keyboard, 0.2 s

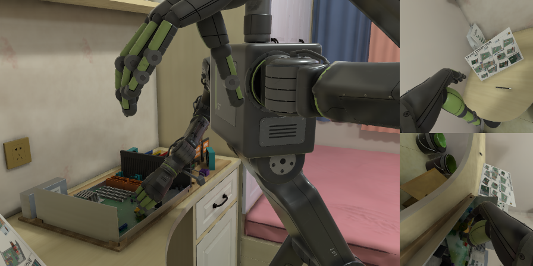R -185 495 982, -66 74 8, -11 1 -99, 10, tips 15 29 125, 15 65 126, 7 44 74, -10 40 66, -22 39 60. L -17 57 373, -1 100 2, 97 0 24, 96, tips 15 12 123, 21 -106 124, 4 -106 125, -13 -107 122, -28 -104 102. Base. Camera 531, 0 25 97, 100 1 0

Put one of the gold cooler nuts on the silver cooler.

R> r4 l1 x10 thumb 0 4 -2 index 1 -5 -2 middle 0 0 -1 little 0 0 -1
